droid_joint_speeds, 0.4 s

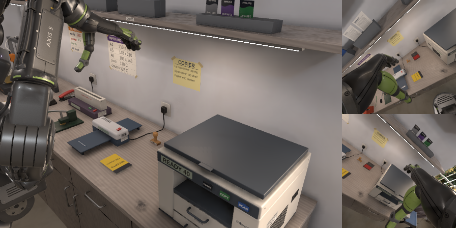R joints 17 130 47 85 127 -101 24, 252 -330 1474, 16 2 -99, 99 4 16, 96, tips 15 -36 106, 21 130 107, 4 131 109, -13 131 104, -31 124 85. L joints 166 -4 -95 38 -58 115 -133, 293 -19 1529, 0 0 -100, -100 0 0, 96, tips 15 12 123, 21 -106 124, 4 -106 125, -13 -107 122, -28 -104 102. Torso joints 440. Camera -138 -932 1665, 65 62 -44, 69 -72 0

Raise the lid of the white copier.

[0.28, -0.93, -0.21, 0.75, -0.63, 0.43, -0.04, 0.00, 0.000, 0.000, 0.000, 0.000, 0.000, 0.000, 0.000, 0.000, 0.000, 0.000, 0.000, 0.000, 0.000, 0.000, 0.000, 0.00, 0.01, 0.00, 0.01, 0.00, 0.00, 0.00, 0.00, 0.000, 0.000, 0.000, 0.000, 0.000, 0.000, 0.000, 0.000, 0.000, 0.000, 0.000, 0.000, 0.000, 0.000, 0.000, 0.000]
